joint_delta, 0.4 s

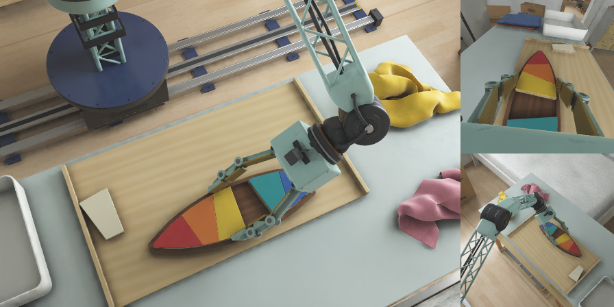R joints -18 72 61 -51 78 -45, 981 37 849, -2 -81 -59, -100 2 0, 106. Torso joints 144. Camera 1269 -149 1804, -38 23 -89, 45 89 4

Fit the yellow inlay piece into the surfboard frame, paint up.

R501501499500500500511
